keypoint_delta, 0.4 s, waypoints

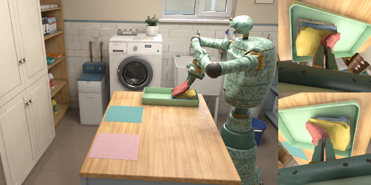R 393 616 1902, -39 91 -15, 92 40 -2, 6. L 379 614 1793, -38 90 22, -92 -39 2, 6. Base. Camera 778, 0 36 93, 100 -1 0

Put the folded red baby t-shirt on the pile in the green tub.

R534542497489493502480492502 L533542499490493498480493499 B500500500
